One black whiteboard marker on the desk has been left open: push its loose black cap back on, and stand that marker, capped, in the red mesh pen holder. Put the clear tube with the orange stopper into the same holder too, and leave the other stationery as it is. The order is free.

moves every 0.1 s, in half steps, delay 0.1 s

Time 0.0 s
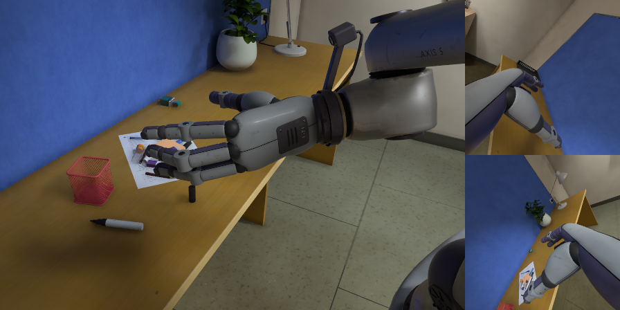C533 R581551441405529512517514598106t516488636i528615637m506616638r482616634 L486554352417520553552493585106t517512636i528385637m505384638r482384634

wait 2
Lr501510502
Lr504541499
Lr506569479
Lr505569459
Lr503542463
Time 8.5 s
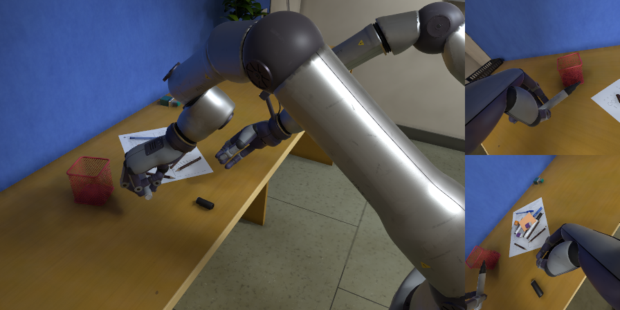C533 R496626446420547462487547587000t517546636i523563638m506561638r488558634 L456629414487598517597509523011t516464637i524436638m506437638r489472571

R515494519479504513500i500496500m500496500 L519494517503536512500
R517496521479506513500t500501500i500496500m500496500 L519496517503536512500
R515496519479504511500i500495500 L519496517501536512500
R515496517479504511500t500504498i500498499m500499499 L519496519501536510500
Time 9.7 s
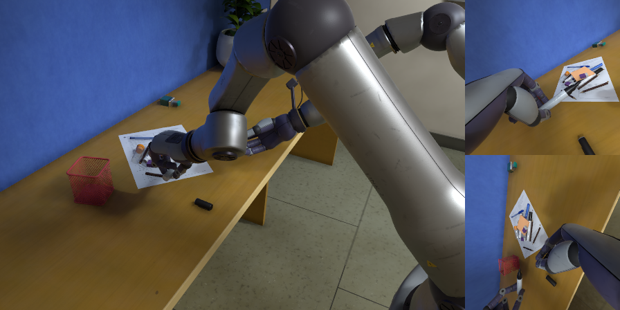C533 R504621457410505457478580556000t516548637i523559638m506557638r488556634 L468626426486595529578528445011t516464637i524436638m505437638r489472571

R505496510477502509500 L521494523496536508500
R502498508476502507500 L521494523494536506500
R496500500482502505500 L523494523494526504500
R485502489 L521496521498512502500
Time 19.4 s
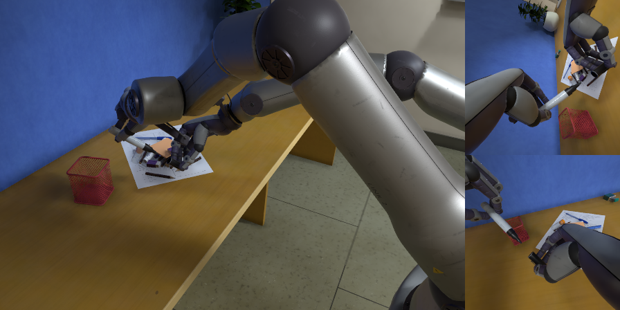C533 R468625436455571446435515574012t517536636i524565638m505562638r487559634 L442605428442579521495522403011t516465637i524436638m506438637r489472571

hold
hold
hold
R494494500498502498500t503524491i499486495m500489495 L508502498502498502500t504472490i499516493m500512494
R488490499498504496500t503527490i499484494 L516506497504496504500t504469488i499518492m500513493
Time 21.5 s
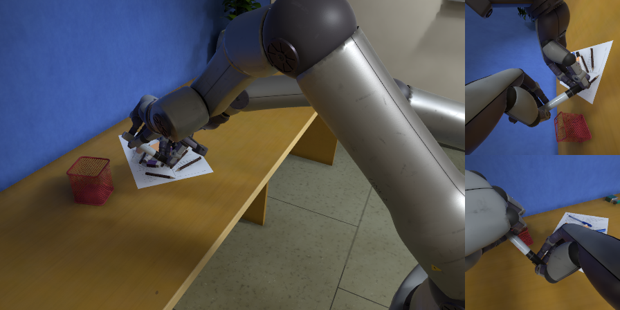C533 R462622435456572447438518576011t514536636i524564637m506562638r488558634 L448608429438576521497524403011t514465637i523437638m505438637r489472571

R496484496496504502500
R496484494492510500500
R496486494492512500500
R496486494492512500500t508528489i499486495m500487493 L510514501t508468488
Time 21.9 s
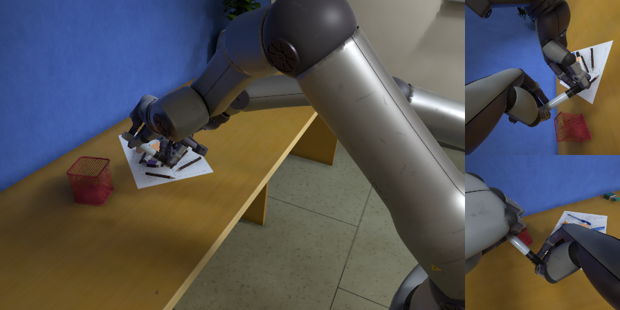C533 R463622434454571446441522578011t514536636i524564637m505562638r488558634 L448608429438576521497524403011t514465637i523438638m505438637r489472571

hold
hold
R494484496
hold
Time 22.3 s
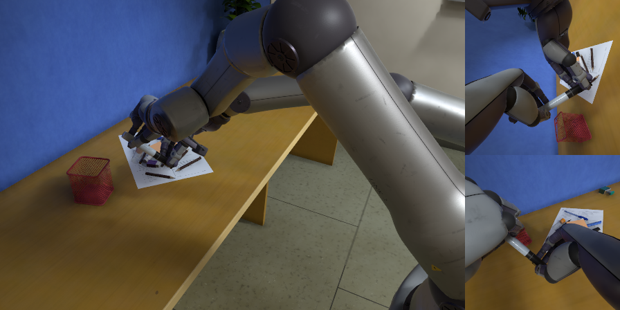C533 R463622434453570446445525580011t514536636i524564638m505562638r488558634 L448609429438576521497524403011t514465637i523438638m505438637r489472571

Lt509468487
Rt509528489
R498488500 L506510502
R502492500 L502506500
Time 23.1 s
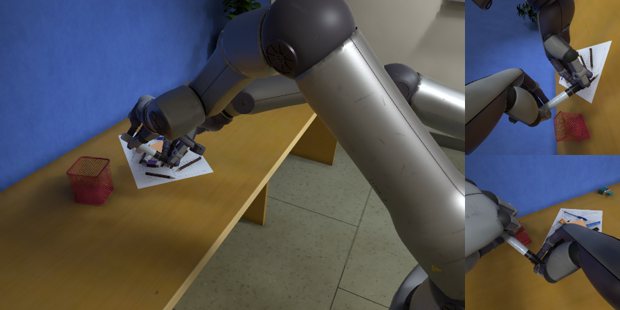C533 R464621434452569446444523580011t517536636i524564638m505562638r488558634 L448609428440577520497523403011t516465637i523437638m506438638r489472571

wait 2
L498498500
Rt505521493i499489496m500490495
Rt501507498i500496499m500497498 Lt507470488
Rt500499500i500501500m500501500r500501500
Rt500499500i500501500m500501500r500502500
Rt500498500i500502500m500502500r500503500 Lt507471489i499516493m500512494
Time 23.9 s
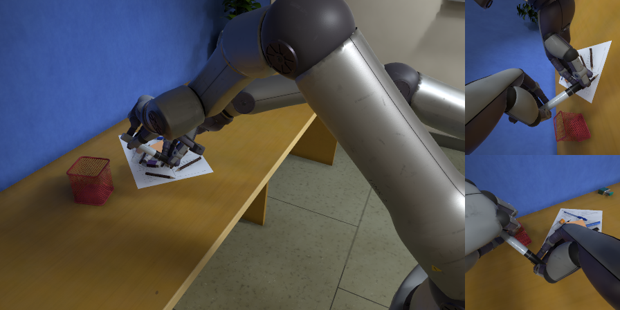C533 R464621434452569446444524580014t517534636i524566638m505564638r488559634 L447609428440577520497523403011t517465637i523437638m505438638r489472571

Rt500498500i500502500m500502500r500503500
Rt500495500i501505500m500507500r499507500
Rt499490500i501510500m500509499r498517500 Lm500511494
Rt499487500i501513500m500513499r499514500 Lt505472489
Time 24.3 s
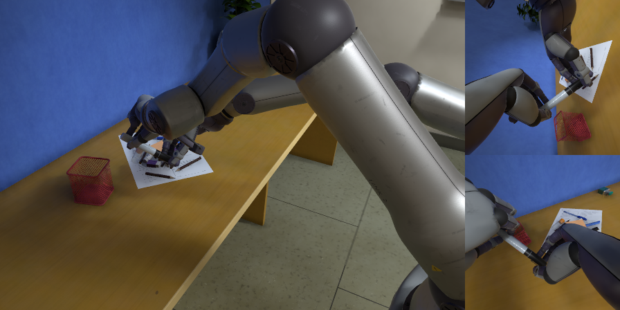C533 R464622434452569446444524580022t517531636i524570638m506569638r487565634 L447608428439577520497523403011t518465637i524437638m505439637r489472571

Rt499492501i501510500m500512500r499509499
Rt500496500r499508500
hold
hold
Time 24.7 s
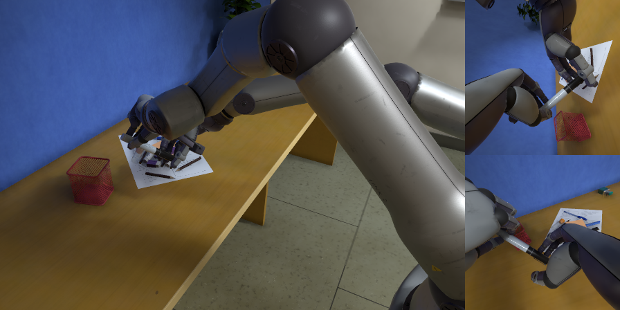C533 R464622434452569446444524580044t516521637i525581638m505582638r486580634 L447608428439577520497523403011t519465637i524436638m506439637r489472571

hold
Lt503472489m500509495
hold
R502502500 L498498498
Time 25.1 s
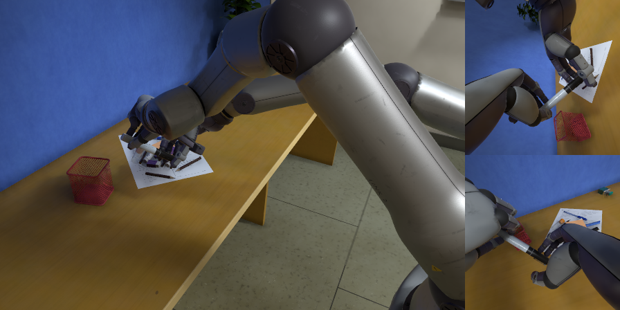C533 R464621434452569446444524580045t516521636i525582638m505582638r485583634 L447608428440577520497523403011t518465637i524436638m506439637r489472571

R508508502 L488488495
R518514507 L473478492
R535516512500500498500 L455470491498498508500
R547516517500498494500 L441466491499496518500t502472490
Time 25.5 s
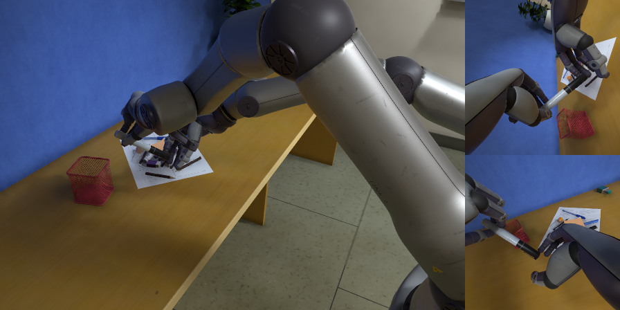C533 R468624436452569446445524580045t516521636i525582638m506582638r485583634 L441604427438576520497523403011t518465637i524436638m506439637r489472571

R549506519502498492500 L442472497497496524500
R547496519504498492500 L448480501496494528500
R547488517503496490500 L454486503496492528500
R545486517501496490500 L458492504494490528500
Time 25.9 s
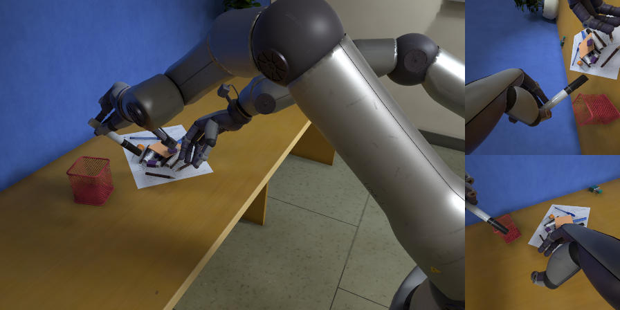C533 R479624440457573446445526579045t516521636i525582638m506582638r485583634 L429599427424563516496520402011t517465637i524436638m506438637r489472571

R543482520501498490500 L460494506492488529500
R545480519501498490500 L463494510492488527500
R547478519503496490500 L463494510489486525500
R549474521503496488500 L465496512485484525500
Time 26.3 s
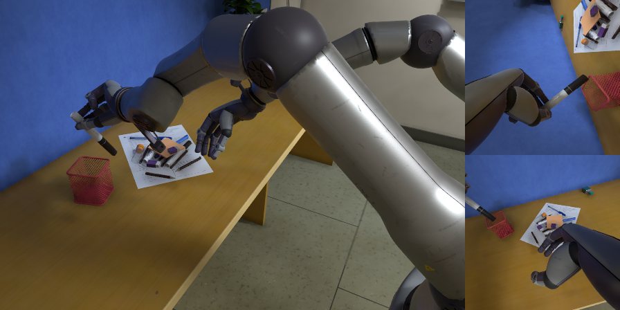C533 R489620444464577447445528579045t516521636i525582638m505582638r485583634 L420597428412547505502513401011t517465637i524436638m506438637r489472571

R554470525503498488500 L467500512483482525500
R560468527503498488500 L467502512483482525500
R566464528503496488500 L471504512483482521500
R566462526503496486500 L478508509485484517500
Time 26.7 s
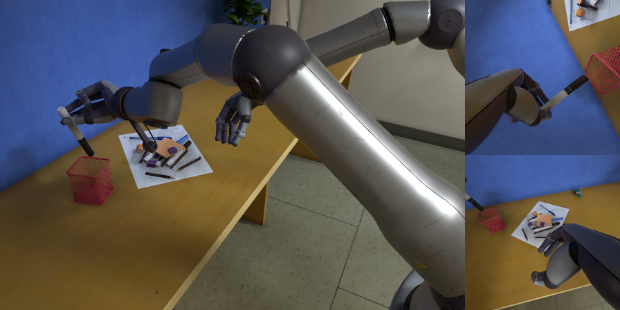C533 R502613450471581448446531578045t516521636i525582638m505582638r485583634 L413597430405530488513503401011t517465637i524436638m506438637r489472571

R560466525503496488500 L490510507
R549472521503496490500 L498510502
R539480516504498492500 L500508500
R527484510 L500508500498500500500
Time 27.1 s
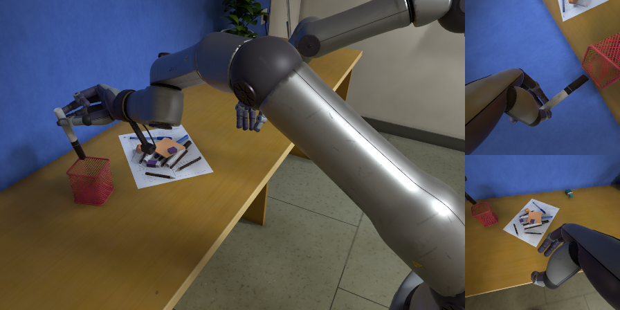C533 R514607455478584450447533578045t516521636i525582638m505582638r485583634 L411599431405526484517500401011t517465637i524436638m505438637r489472571

R512492505500500498500 L500504500
R504498502 L500502500
hold
hold
L498516500
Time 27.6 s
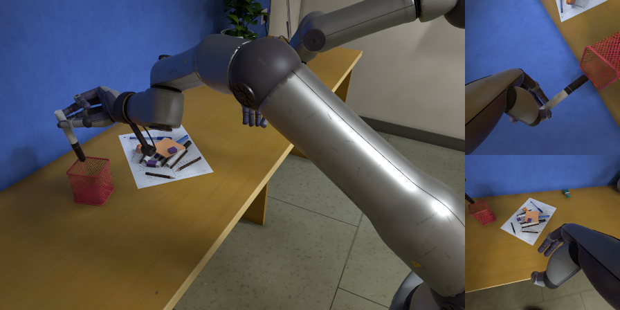C533 R515606455479584450448533578045t516521636i525582638m506582638r485583634 L411599431405526483517499401011t517465637i524436638m506438637r489472571

L498534500498502500500
L498548500498502498500
L500552502498502498500
L500556502
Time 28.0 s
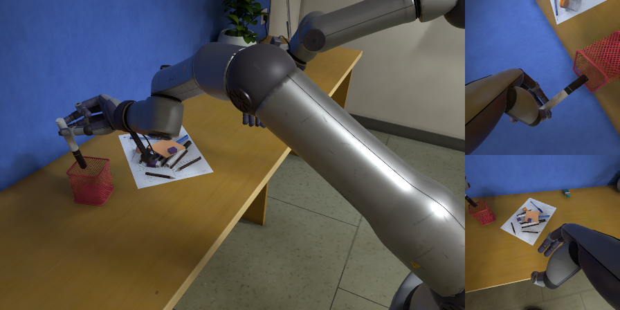C533 R515606455479584450448533578045t516521636i525582638m505582638r485583634 L411607431405526484516498401011t517465637i524436638m506438637r489472571

L500556500t502472490m500510496
L498550500
L500544500
L500534500
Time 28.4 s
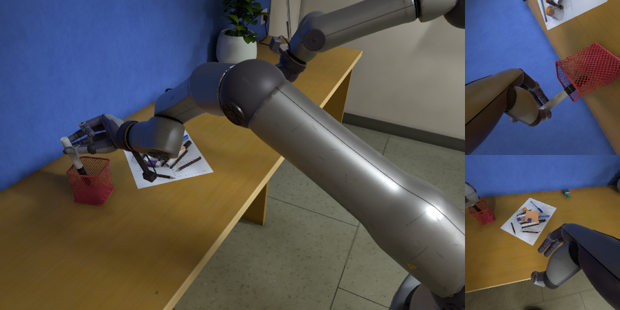C533 R515606455479584450448533578045t516521636i525582638m505582638r485583634 L411618431405526484516497401011t516465637i524437638m506438638r489472571

L500528500
L500522500
L500516502
L500508500
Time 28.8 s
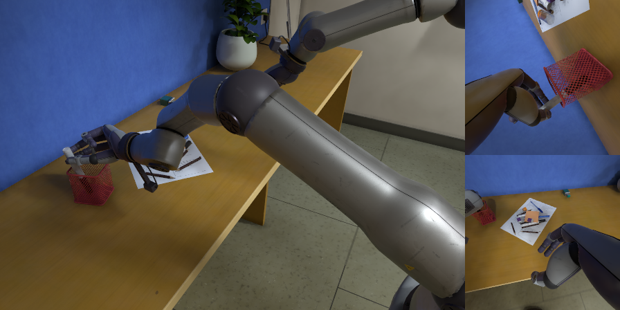C533 R515606455479584450448533578045t516521636i525582638m505582638r485583634 L411624431405527484516497401011t516465637i524437638m506438638r489472571

hold
hold
hold
Lt501485496i499509497m500505497
Lt500501500i500501500m500501500
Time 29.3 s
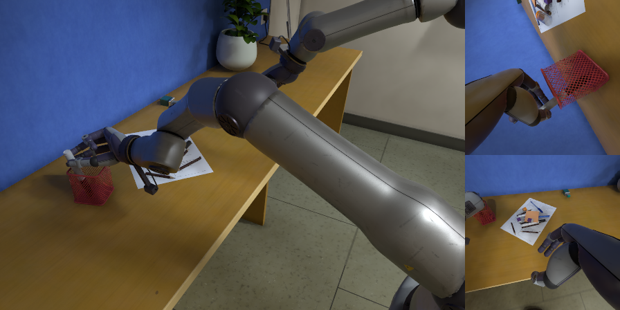C533 R515606455479584450448533578045t516521636i525582638m505582638r485583634 L411625431405526484516497401011t516465638i524437638m505438638r489472571

Li500499500m500499500
Lt500501500i500498500m500498500
Lt500501500i500498500m500497500
Lt500502500i500497500m500497500
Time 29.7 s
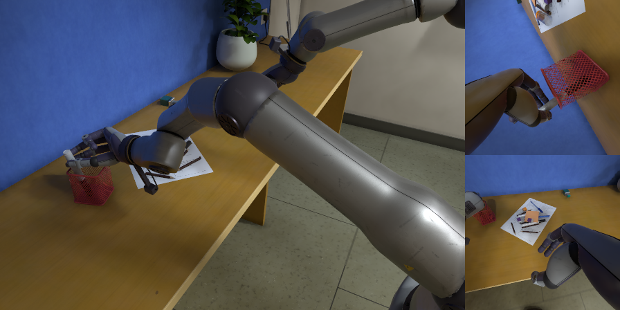C533 R515606455479584450448533578045t516521636i525582638m506582638r485583634 L411625431405526484516497401016t516467638i524434638m505435638r489472571

Lt500507499i501492500m500491500r500500507
Lt500505499i501492500m500491500r500499510
Lr500499510
Lr500498510
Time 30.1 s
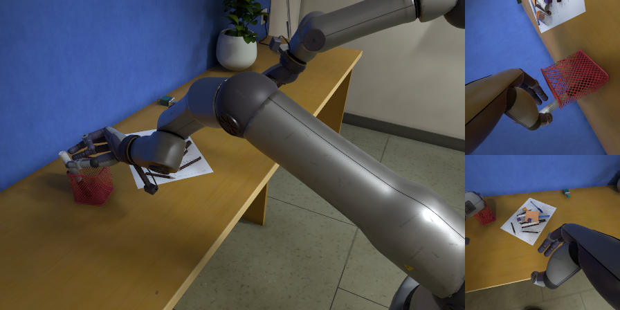C533 R515606455479584450448533578045t516521636i525582638m506582638r485583634 L411625431405526484516497401030t516473637i524426638m505426638r489471580

Lt501499500r500498508
hold
hold
Lr500500501
Lr500500501
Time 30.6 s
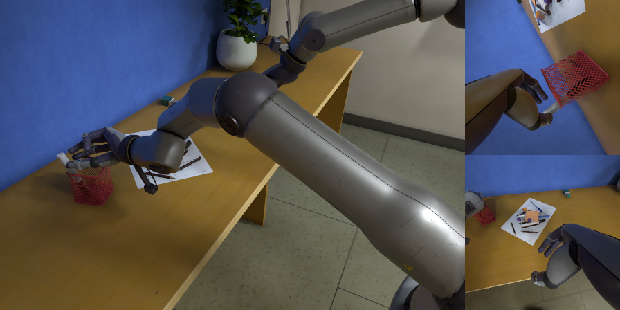C533 R515606455479584450448533578045t516521636i525582638m505582638r485583634 L411625431405526484516497401030t517472637i525426638m505425638r489470588

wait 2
L516490503
L534482506
L549474509
L553474509
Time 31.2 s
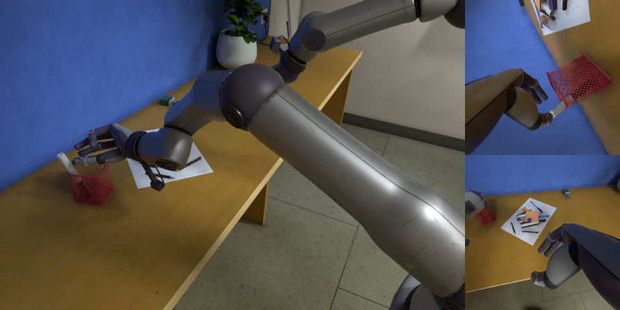C533 R515606455479584450448534578045t516521636i525582638m506582638r485583634 L417621432405526484515497401030t517472637i525426638m506425638r489470588

L549474509
L538482506
L522490505
hold
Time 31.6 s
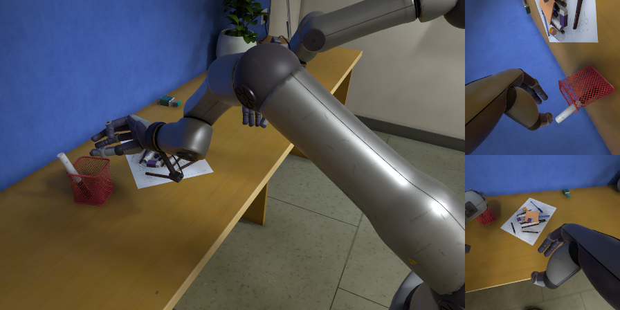C533 R515606455479584450447533578045t516521636i525582638m505582638r485583634 L426617433405526484516497401030t517472637i525426638m505425638r489470588

L500500500
hold
Li500499500
Lt500504501i501494501m500503498
Lt500517502i502481503m500514492
Lt500527501i503469501m500530476
Lt500534498i503469498m500532466
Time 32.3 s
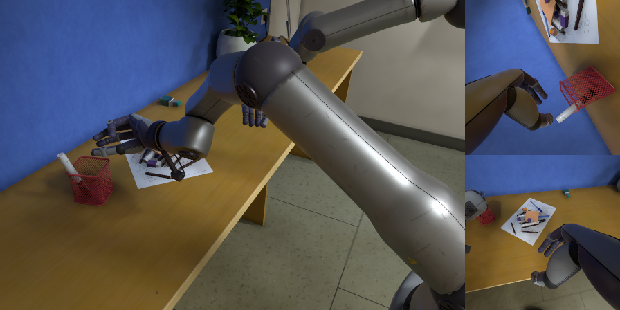C533 R515606455479584450448533578045t516521636i525582638m506582638r485583634 L426617433405526484516497401041t517481639i526413641m506434633r489470588

Lt500526497i502479497m500522471
Lm500508485
Lm500503493
hold
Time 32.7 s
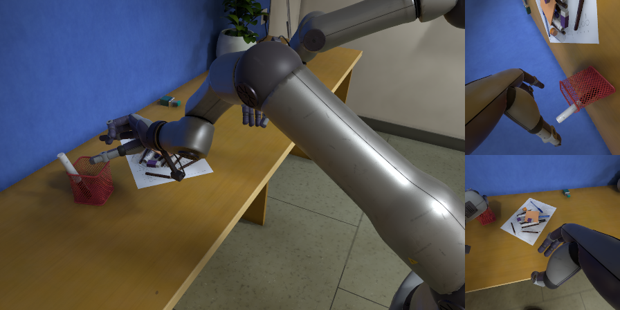C533 R515606455479584450448533578045t516521636i525582638m505582638r485583634 L426617433405526484516497401071t517512636i528386638m506462601r489470588

L500500502502500500500t500498501i500503501
L502500506508496494500t500492501i499509501
L505502512515490489500t500489501i499511500
L505502516521486485500t500489501i499510500
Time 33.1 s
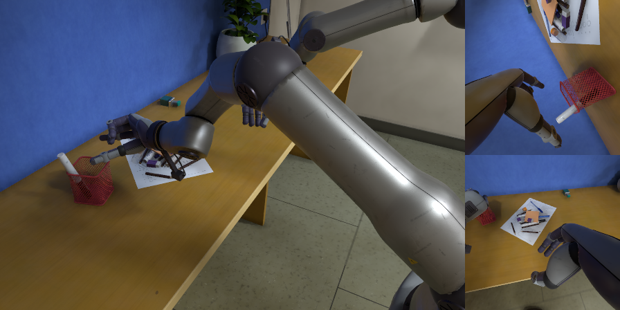C533 R515606455479584450448533578045t516521636i525582638m505582638r485583634 L426617434406530483518500402064t517508636i528392639m506463599r489470588

L505504518525484483500i499509499
L505504518527484480500t500496500i499511500
L505504520527484480500i499511500
L505502520527484480500t500498498i499512500
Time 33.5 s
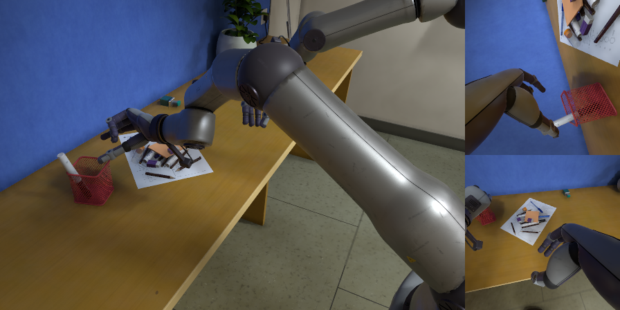C533 R515606455479584450448533578045t516521636i525582638m506582638r485583634 L427619438413545479531515406047t517498638i526405638m506463599r489470588

L507504520527484480500t500492499i499511500
L505504518527484482500t500489500i499512500
L505504518527484480500t500488500i499512500
L505504518527486480500t500489500i500506500
